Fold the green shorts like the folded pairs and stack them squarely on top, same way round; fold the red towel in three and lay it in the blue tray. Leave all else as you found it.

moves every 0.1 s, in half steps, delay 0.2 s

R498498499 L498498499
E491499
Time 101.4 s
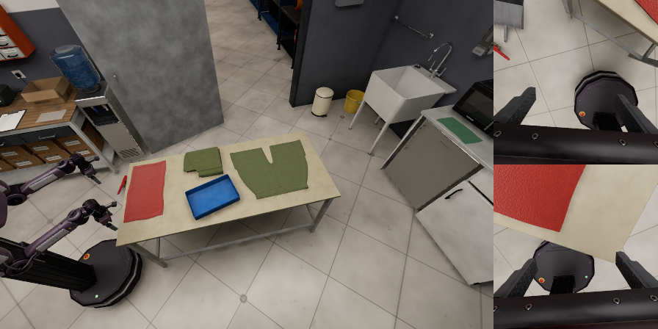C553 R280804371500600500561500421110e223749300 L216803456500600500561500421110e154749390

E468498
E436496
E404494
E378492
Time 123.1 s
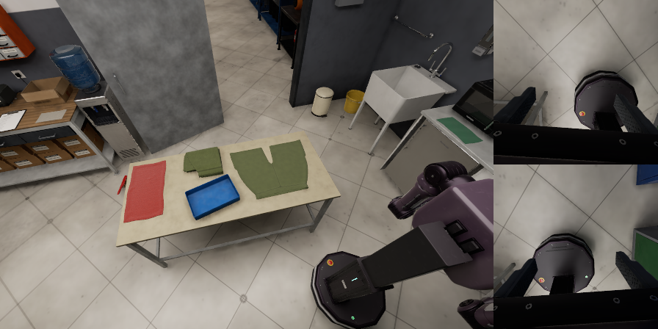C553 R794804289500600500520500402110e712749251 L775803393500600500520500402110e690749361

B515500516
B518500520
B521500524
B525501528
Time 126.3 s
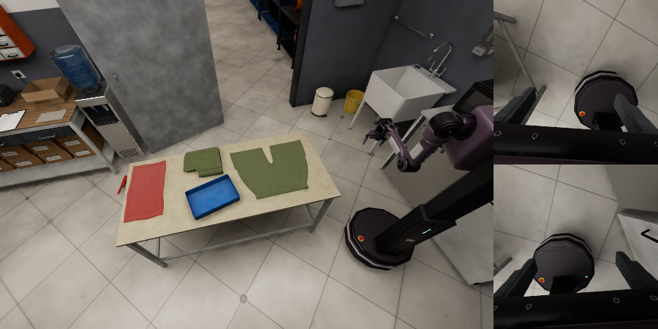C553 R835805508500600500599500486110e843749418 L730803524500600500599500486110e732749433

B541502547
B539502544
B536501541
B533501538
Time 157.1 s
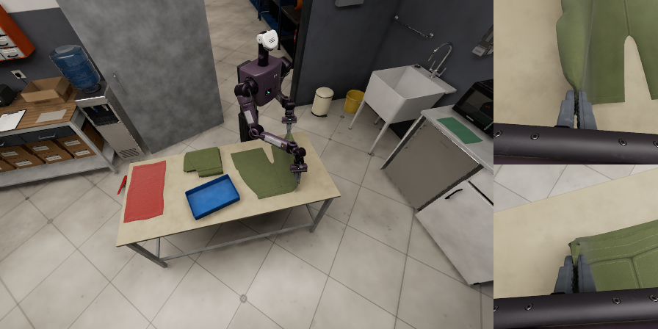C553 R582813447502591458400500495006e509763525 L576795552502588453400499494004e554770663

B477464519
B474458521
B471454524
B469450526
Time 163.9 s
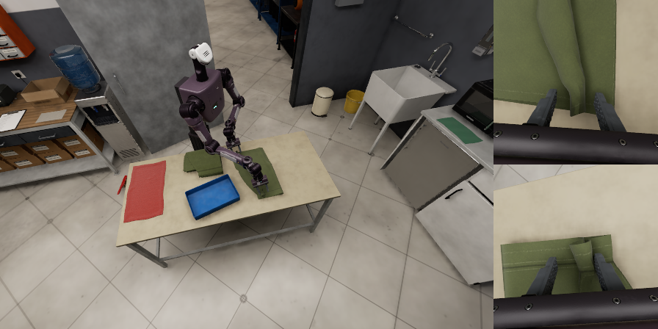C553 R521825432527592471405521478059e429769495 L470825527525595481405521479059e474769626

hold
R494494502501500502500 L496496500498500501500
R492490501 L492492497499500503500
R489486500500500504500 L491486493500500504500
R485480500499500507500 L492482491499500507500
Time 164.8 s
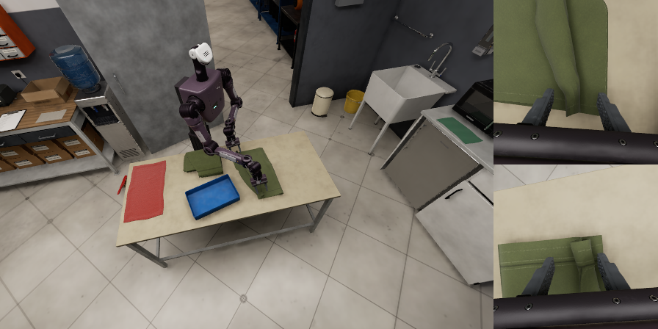C553 R518822432522593470404516478060e427769493 L468822525520596480404516479060e468771626

R483464512498500512500 L509466490493500509500
R481460512497500512500 L512462488491500508500
R478458516497500512500 L516458487490500511500
R479458518497500512500 L518460490491500510500
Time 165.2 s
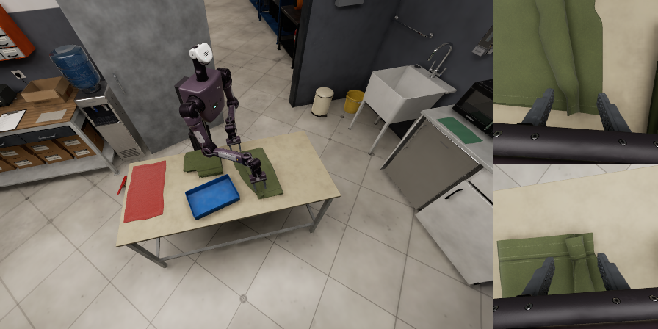C553 R514814434514594468403507478060e424768486 L470814522513596475403507478060e455773626

R488474512 L511474495494500507500
R495492504499502503500
hold
hold
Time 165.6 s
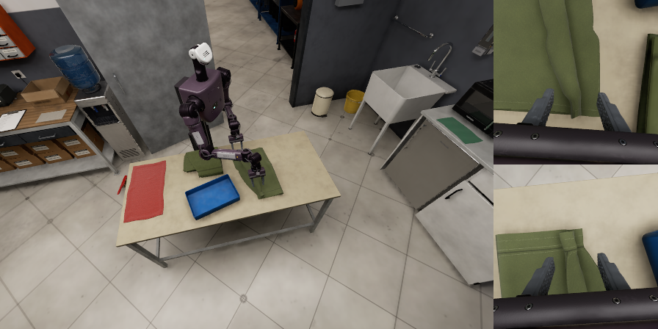C553 R510807436508594466402501478060e422767481 L473807520506595470402499478060e444774622

hold
hold
R495504524508496509506 L508508492503496501505
R491512545515492520510 L519516483506490504510
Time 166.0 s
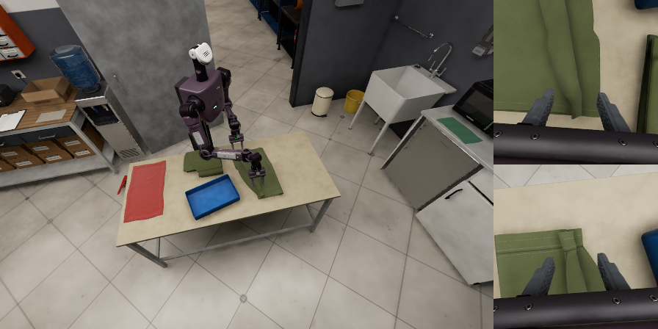C553 R511808436507594466402500479060e422767481 L473808520506595470402500478060e445774622

R491516550518490521500 L523520482507488506500
R492516547517492519516 L521520482507490506515
R489516546514492518500 L517518484507490506500
R490514543513494516504 L515516485506490504509
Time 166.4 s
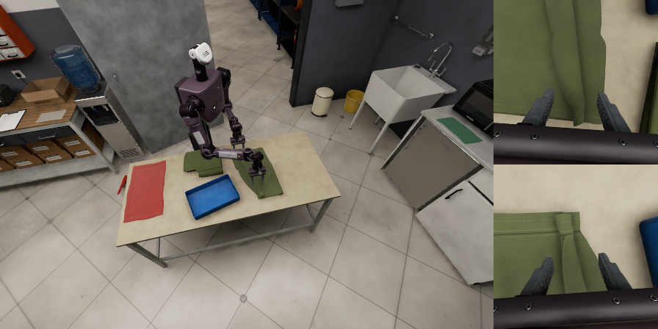C553 R509811445497597477404490472075e426766483 L477811516505597474404497471064e446774614

R491514539513494516500 L514518487506492504500
R493514535511494515506 L514518487504494505505
R494514531509496511500 L510518489503494503500
R491514525508496508504 L509516492503496501505
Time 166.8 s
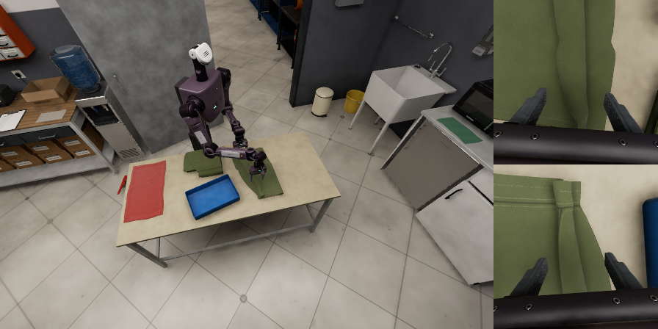C553 R507814454485598487408482466085e430766486 L481816513503598480406495465085e447774607

R493514520504498505500 L507516495503498501500
R494514516502498504500 L503516497501498502500
R494514511 L502516499500498500500
R493516509 L502516499
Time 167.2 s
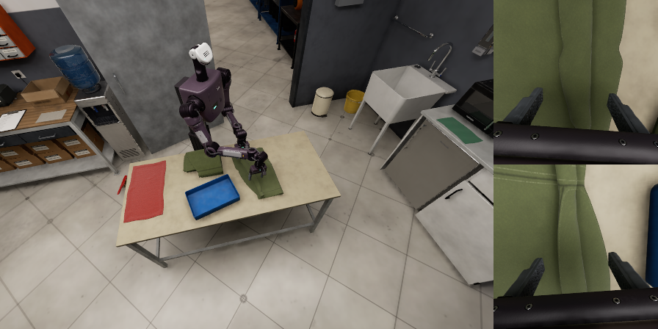C553 R506818459480598491410478463090e431766488 L482820510502598482408495462090e448774604

R495516509 L500518500
R495516509 L499516498
R496514506 L499516498
R498514505 L497514499
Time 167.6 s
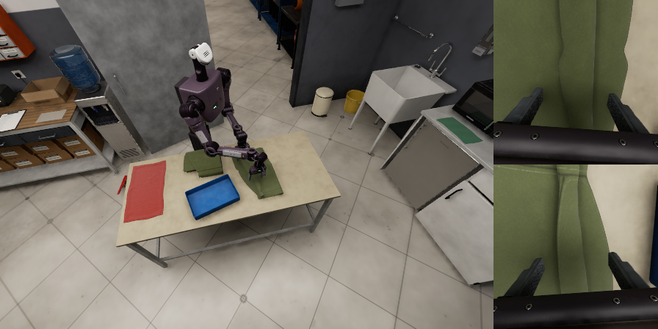C553 R505822460479597491410477462090e430767489 L483824510502598482408495462090e449774604

R498516505 L497516499
R497514503 L497514499
R498508501 L498506501
R499500503500500500500
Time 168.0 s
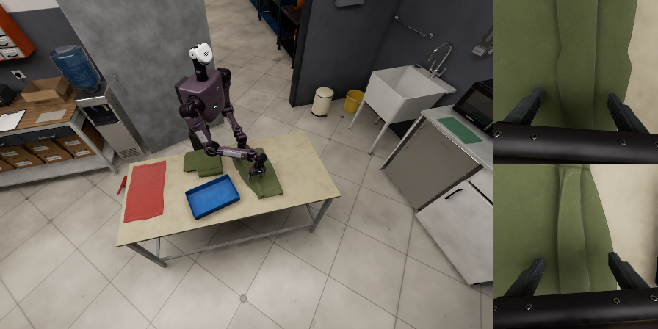C553 R505826461479597491410477462090e430767490 L483828509502598482408495462090e449774604

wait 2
R498498501
hold
R496498500500500500496 L496500500500500500496
R490500498 L490500498
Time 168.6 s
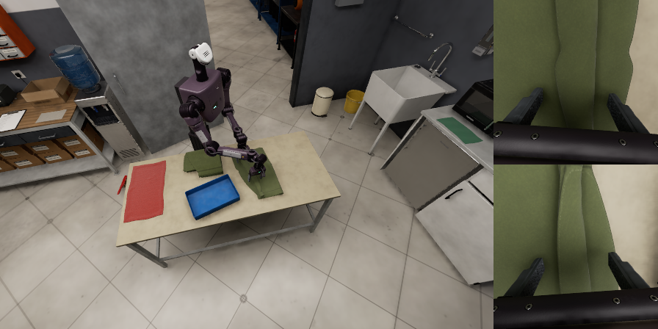C553 R505827461479597491410477462090e430767490 L483828509502598482408495462090e449774604

R485500496500500500492 L485500496500500500491
R485500496 L485500496
R485500496500500500496 L485500496498500501488
R486500497 L485498496
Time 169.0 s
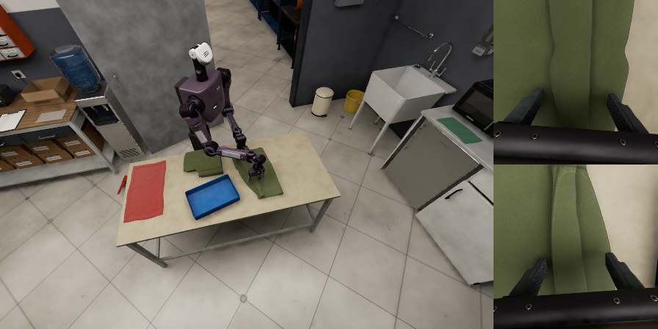C553 R502827460479597491410478462082e428768490 L480829508502598483408495462081e449774603

R486500497500500500495 L482498495500500500496
R485500496 L482498495
R485500496500500500496 L485500496500500500495
R485498496 L485500496
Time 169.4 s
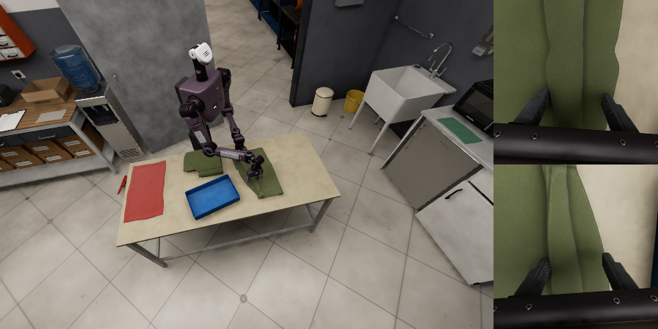C553 R500827459479597491410478462073e426769490 L477829506502598482408495462073e449774603

R485498496500500500496 L482498495499500498496
R483500496 L483498496
R483500496500500500495 L483500496500500500496
R485498496 L483498496
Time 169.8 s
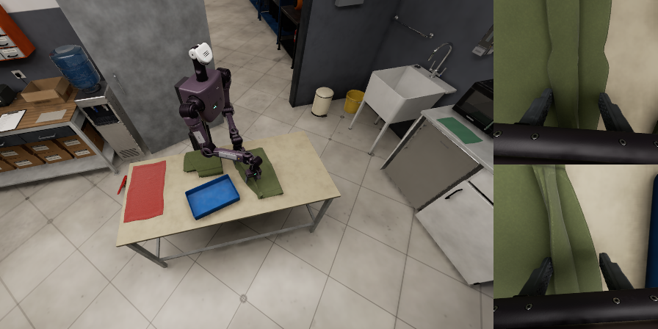C553 R497827457479598492410478462065e423769490 L474829505502598482408495461064e450774603

R486498497498500501496 L482498495500500500495
R486500497 L482498495
R485500496500500500496 L483498496498500501496
R485498496 L483498496
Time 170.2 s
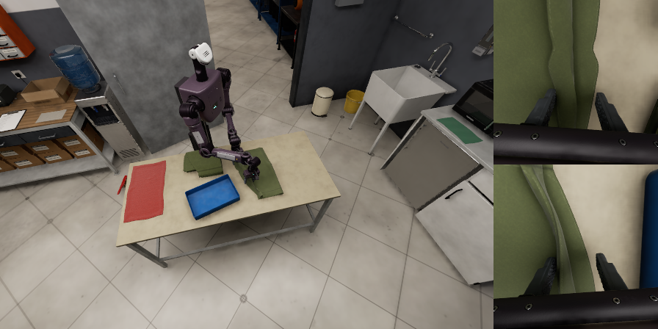C553 R493828456479597491410477462056e420770489 L470829503502598482408495461055e450774602

R483498496500500500496 L483498496500500500496
R483498496 L485498496
R485498496500500500496 L484498494500500500496
R485498496 L482498495
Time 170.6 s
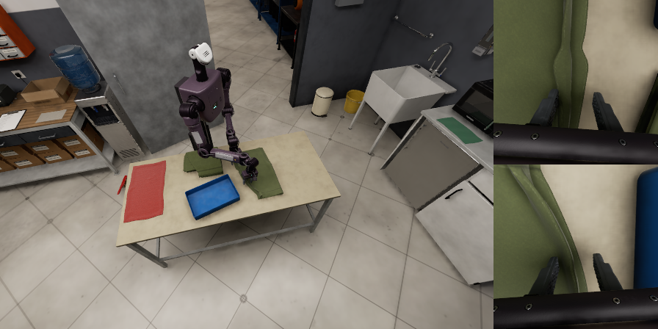C553 R490828454479597491410478462048e417771489 L466829502502598482408495461047e450774601

R483496496500500500496 L483498496500500500496
R483496496 L483498496
R485496496500500500496 L483498496500500500496
R485498496 L483496496
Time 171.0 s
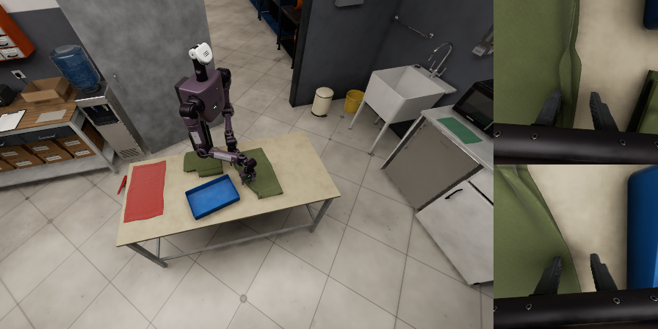C553 R486827453480598492410478462040e414771489 L463828500502598482408495461040e450773600

R483498496498500501496 L484496494498500501496
R483496496 L484496494
R488496497 L488496497500500500500
hold
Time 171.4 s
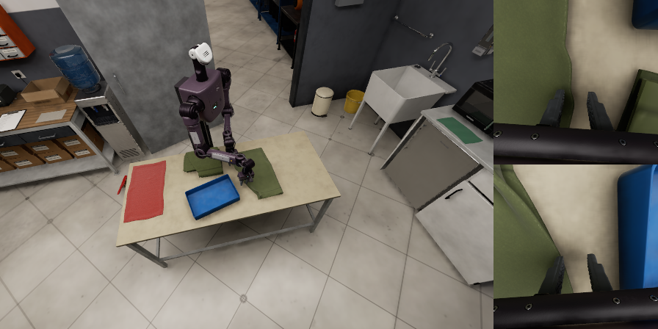C553 R483827451479597491410477462032e411771489 L459828499502598482408495461032e450773599

R499498503
hold
hold
hold
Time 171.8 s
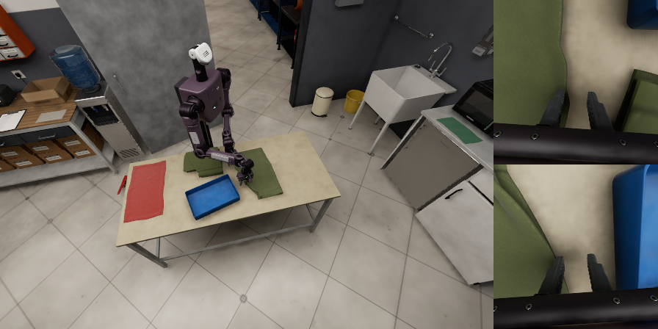C553 R482827451479597491410477462032e411771489 L459828498502598482408495461032e450773599

R497488503499500498500 L497490503
R497478503 L497482503
R498472501498500496500 L500476504
R500470500498498494500 L501472506
R499466503497498493500 L499468507
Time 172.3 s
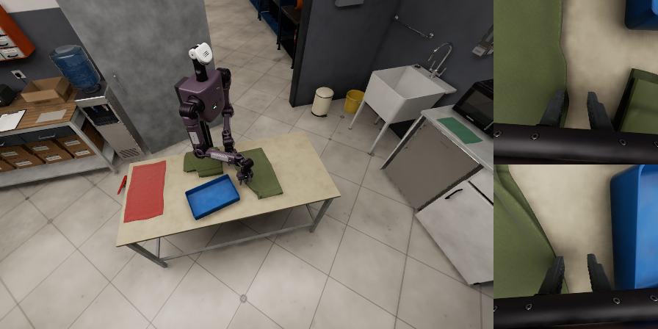C553 R482824451480598491410478462032e409771489 L458825499502598482408495461032e450773599

R501464502496500491513 L499466509500500500513
R505464502495502489500 L503464516500502500500
R512464502494502487523 L506462524502504499523
R519464503494504485500 L512464534504504498500
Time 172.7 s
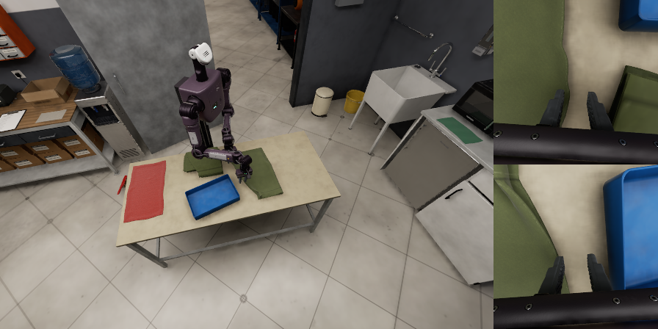C553 R483817451487598488409483462032e406771488 L459818500502598482408495462032e451774600

R523468503491504484500 L517468539503506497500
R515480504493502490500 L509480527
hold
L499500503e489500494
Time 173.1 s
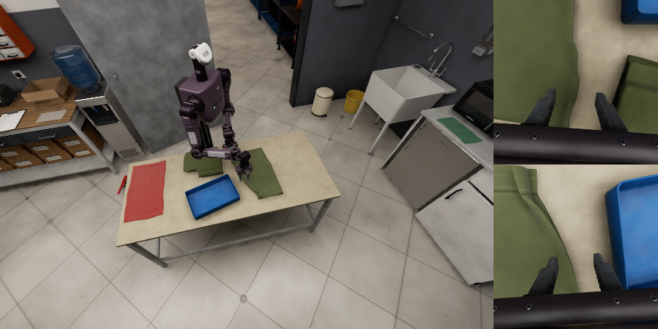C553 R487810451497598483407491465055e405771488 L462811507503599483406497465055e452774605

Le484500494
R505494502498502496509 L503494512502502499509
R519482505496504491500 L511480530504504498500
R522478506493504490500 L515476535502504499500e481500511
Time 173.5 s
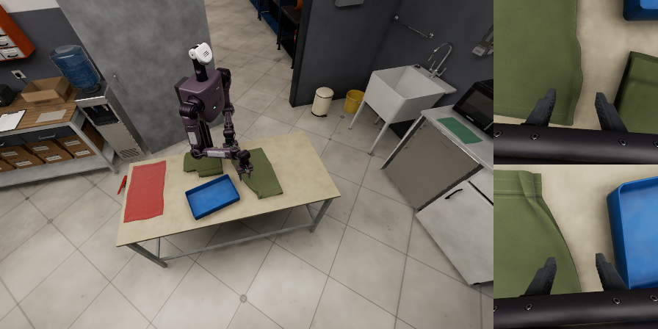C553 R487810451498598483407492465055e405771488 L462811507503599484406497465055e450774604

R511488504495502493500 L508488523e476500500
Le483498490
hold
R498498501500500500506 L500498500502500499506e487498486
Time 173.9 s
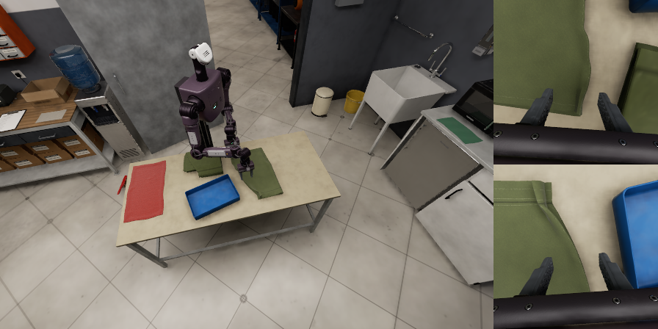C553 R491807452503598479405496468064e405771487 L464807513503599485405498467064e446774606

R508492503498502496500 L506492515502502499500e477498488
R517484504496504491500 L510484528502504499500e471498499
R513486505494502492500 L509486527501504497500e481498502
Le493500499
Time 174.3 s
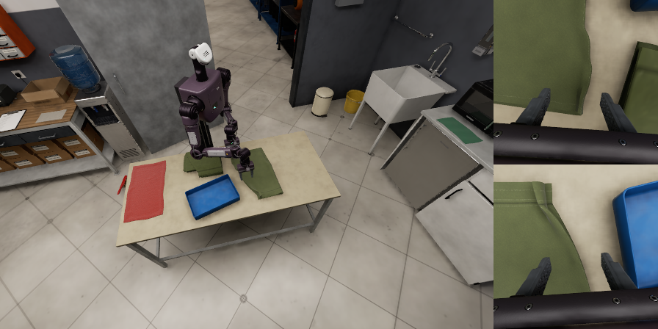C553 R491806451504598479405497468070e405771487 L465807513504599486405499468070e443774605

hold
hold
hold
hold
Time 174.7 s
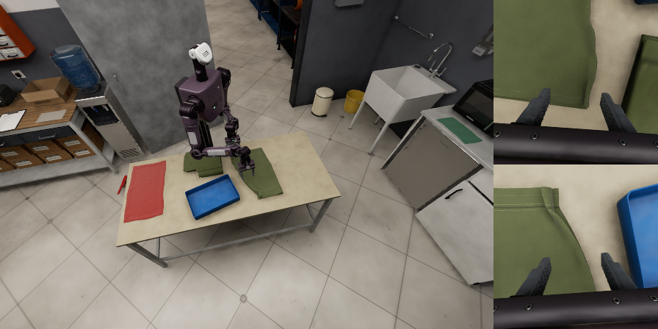C553 R493805452507597477405500469070e405771487 L466805516505599486405500470070e441774605

hold
R500498504
hold
R501498502
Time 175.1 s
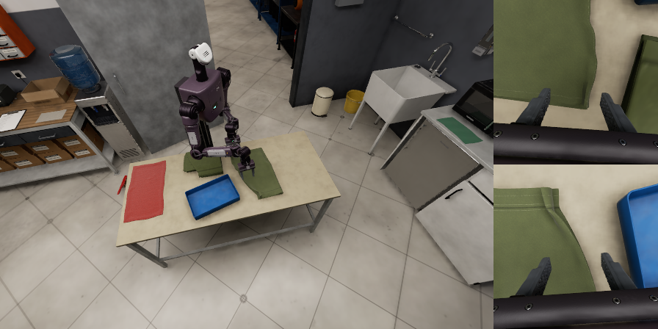C553 R493805452507597477405500469070e405771487 L466805516505599486405500470070e441774605

hold
hold
R526504476502504510500
R555512450504506520503
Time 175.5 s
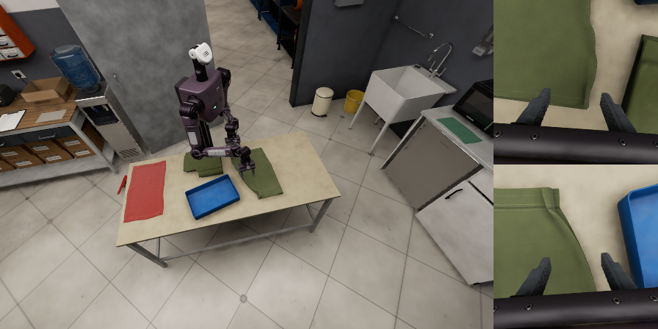C553 R493805452507597477405500469070e405771486 L466805516505599487405500470070e441774605

R563516444503506523500
R556516448502506521504
R546514454503504516500
R538516462501502513505
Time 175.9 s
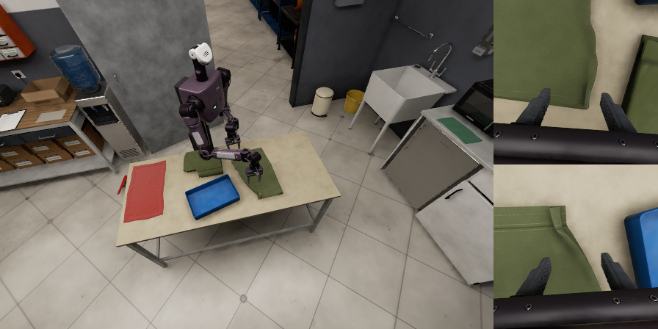C553 R506809440490597480405485474070e427765480 L466805516504599487405500470070e441774605

R529520470499502509500
R523522477501502506500
R514528483
R510532489
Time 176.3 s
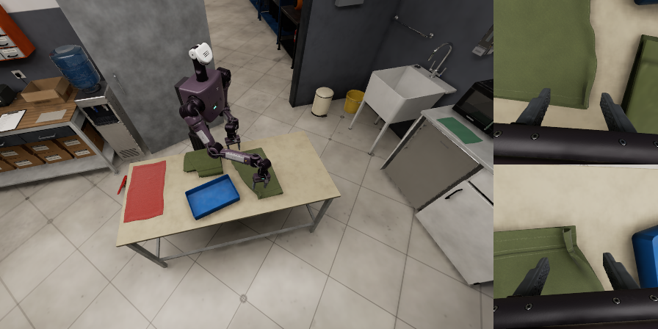C553 R513814432482597481406477475075e441758479 L466805516505599486405500470070e441774605

R505536491
R501536491
R499532492
R497524493499500498497
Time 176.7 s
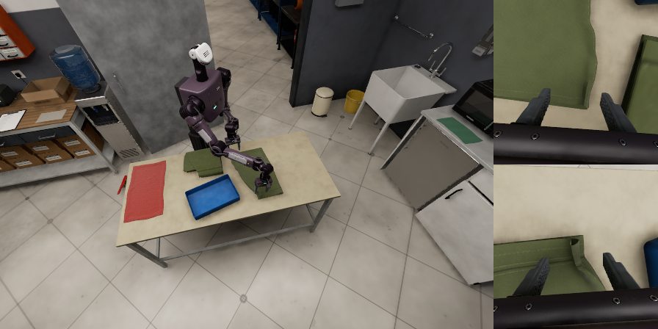C553 R515821429482596481406477476075e444756479 L466805516505599486405500470070e441774605

R494514496
R490504498
R486500497
R484498498498500501488
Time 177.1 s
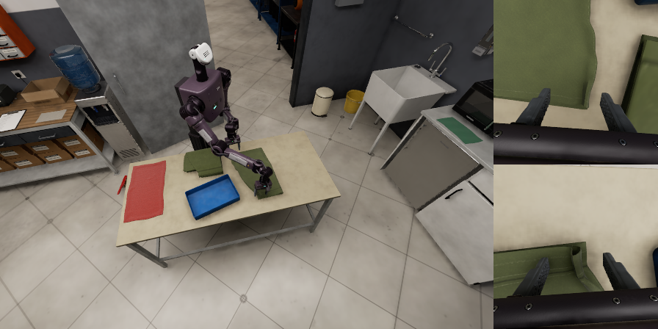C553 R514826427482597481406478476074e445755479 L466805516505599486405500470070e441774605

R482498499
R482498499500500500495
R480498498
R480496498500500500495
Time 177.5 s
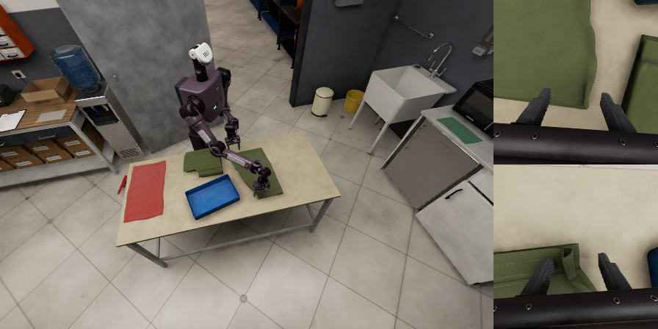C553 R510826427482596481406478476057e442757479 L466805516505599486405500470070e441774605

R480498500
R482498499500500500496
R482500499
R484498498500500500495
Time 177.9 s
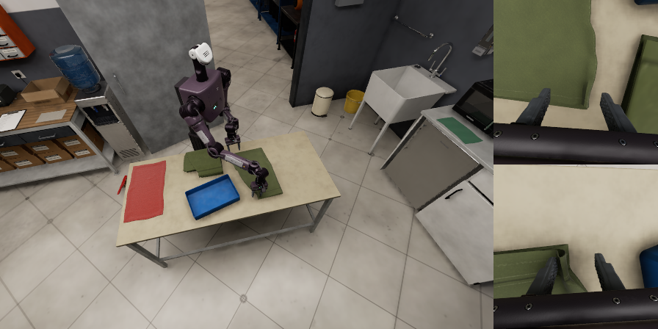C553 R506826426482597481406478475048e438760479 L466805516505599486405500470070e441774605

R484498498
R484496498500500500496
R484498498
R485498500498500501495
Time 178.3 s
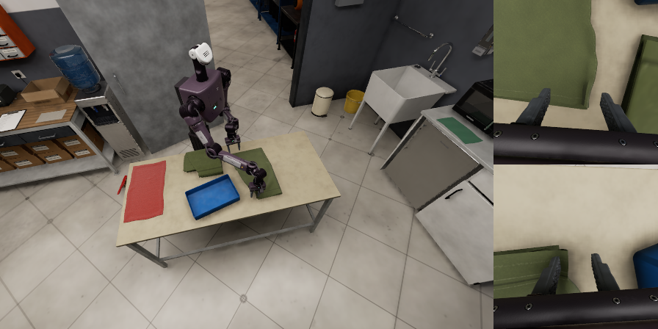C553 R503826425482597481406478475039e435761479 L466805516505599486405500470070e441774605

R485498500
R487496499500500500500
hold
hold
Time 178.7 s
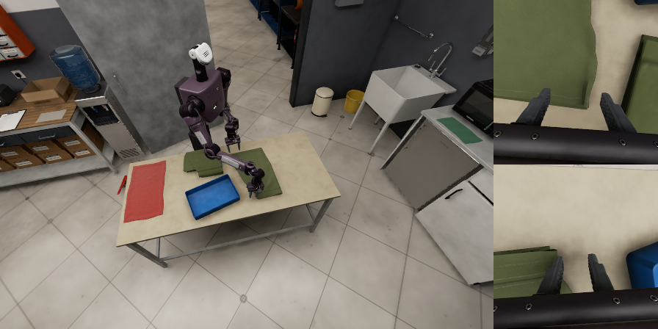C553 R500826424482596481406477475034e433762479 L466805516505599486405500470070e441774605

R499498503
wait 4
L504500500
L518506497
L540514492501502497500e527500491
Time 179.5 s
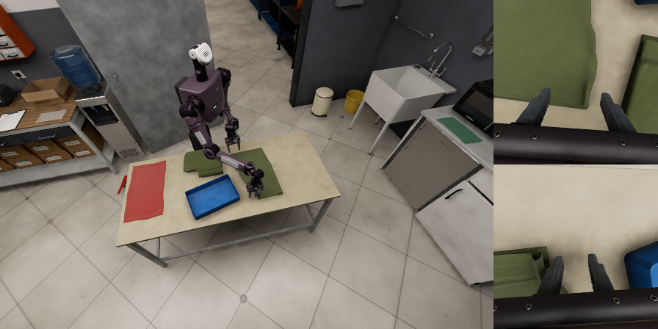C553 R500826424482596481406478475034e432763479 L466805516505599487405500470070e441774605

L566518487500504496500e543500488
L593522484499504492500e552500484
L620524485498504490500e561498480
L646520490499506487500e571492478
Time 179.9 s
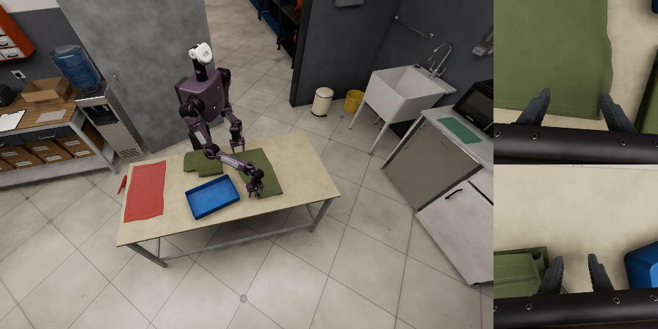C553 R500826424482596481406478475034e432762479 L481809513508599487404504472070e449774602

L668510495500508485500e578486475
L684498502501510482500e584480473
L694486510500510480500e586474472
L692476522502510480500e582468473
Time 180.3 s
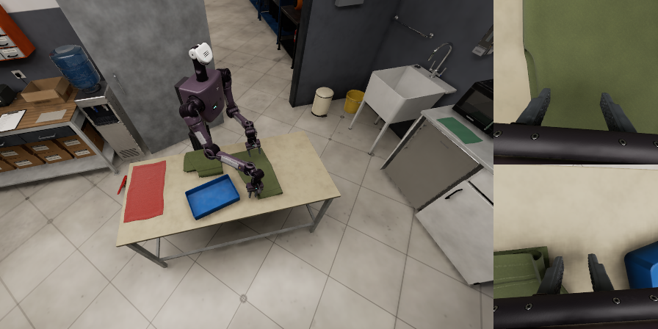C553 R500826424482596481406478475034e432762479 L512813511515598487403512477070e461772598

L670470536506514484500e572466475
L630474544511522491500e557468475
L585484546515528500500e541474478
L546494546518532507500e530478478
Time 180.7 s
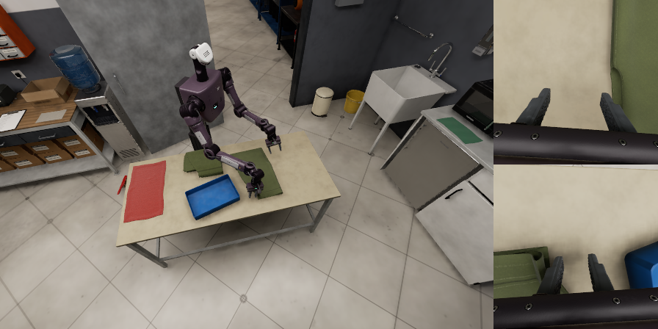C553 R500826424482596481406477475034e432763479 L554808517525596489403524491070e481764591

L518502542517534514500e523480482
L502506536514534518500e516482482
L495506528512534517500e514486483
L491506524509530516500e511488484
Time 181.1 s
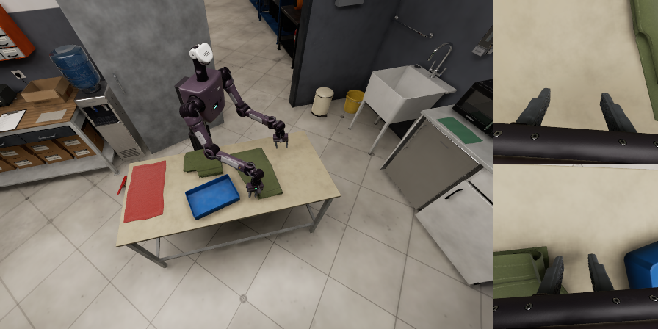C553 R500826424482596481406477475034e432763479 L561808526513599496403513518070e485761587

L491504519506524515500
L490500513503518512500
L493500509501512508500
L496500506
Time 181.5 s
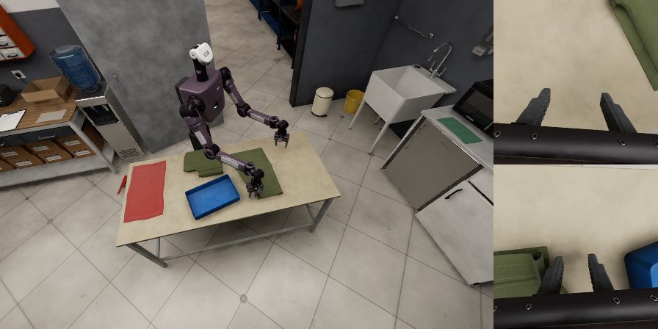C553 R500826424482596481406478475034e432763479 L559809529501600500407501537070e486759585

L497498503500502500500
hold
hold
R499482503500488500500
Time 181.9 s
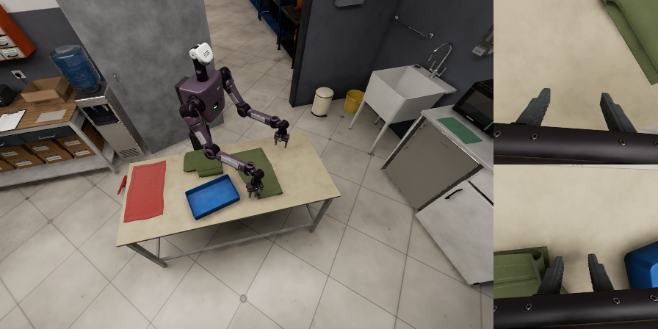C553 R500826424482596481406477475034e432763479 L559809530500600500408500540070e486759585

R498468505500476500500
R496464506500472500500
R499466507500472500500
R499470509500472500500
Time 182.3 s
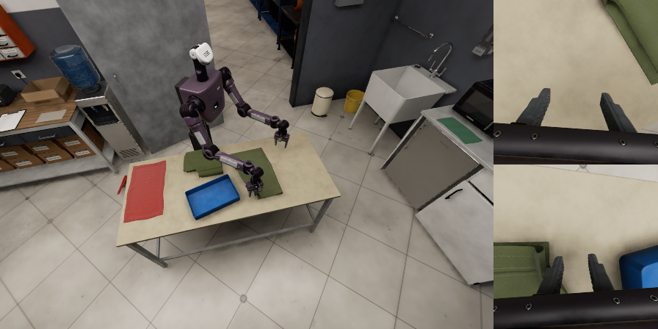C553 R500822425484596479409478464034e429763479 L559809530500600500408500540070e486759585

R499476509500470500503 L499500503
R501484508500470500500
R501488508500472500504
R500490511500472500500
